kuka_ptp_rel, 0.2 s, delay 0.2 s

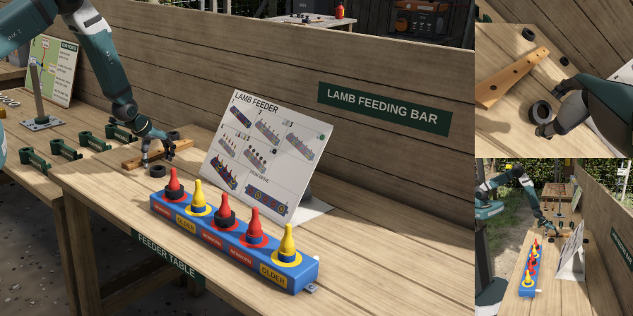R joints -20 53 108 -19 0, 580 201 51, 0 0 -100, 94 33 0, 73, tips 15 3 124, 24 91 125, 7 91 125. Torso joints 768. Base. Camera 168 -1169 698, 42 81 -41, 89 -45 1

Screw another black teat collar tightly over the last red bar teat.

PTP_REL {A1 0.00, A2 0.72, A3 -0.39, A4 -0.32, A5 0.00}
GRIP(71.2)
SET_thumb({thumb_x -0.2, thumb_y 3.1, thumb_z 0.1})
SET_index({index_x 0.0, index_y -3.1, index_z 0.0})
SET_middle({middle_x -0.3, middle_y -2.4, middle_z 0.0})
